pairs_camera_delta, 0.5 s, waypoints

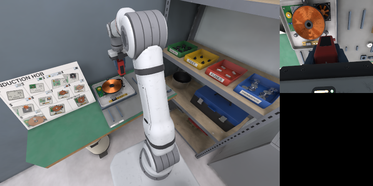R -130 -179 722, 0 67 75, 85 -40 36, 42. Base. Camera 648, 0 -66 -75

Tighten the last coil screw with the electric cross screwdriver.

position x=+1 y=+6 z=+6 grip=-21 | base forward=+0 left=+0 turn_left=+0.0
